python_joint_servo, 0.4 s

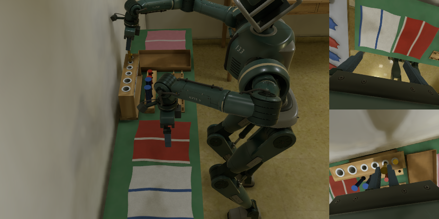R joints 94 36 -82 71 -97 91 -145, 606 -234 257, 21 1 -98, 1 -100 -1, 18. L joints -20 120 26 108 117 -85 28, 394 367 301, 0 0 -100, 0 -100 0, 110. Torso joints 347. Base. Camera 346 1184 1195, 5 -72 -69, -100 -3 -4
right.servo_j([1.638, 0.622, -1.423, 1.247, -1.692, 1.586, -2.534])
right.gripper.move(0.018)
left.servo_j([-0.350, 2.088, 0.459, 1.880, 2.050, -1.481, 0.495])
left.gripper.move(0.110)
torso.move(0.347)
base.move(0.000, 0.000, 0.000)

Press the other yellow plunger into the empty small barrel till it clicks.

right.servo_j([1.620, 0.627, -1.428, 1.257, -1.700, 1.567, -2.529])
right.gripper.move(0.011)
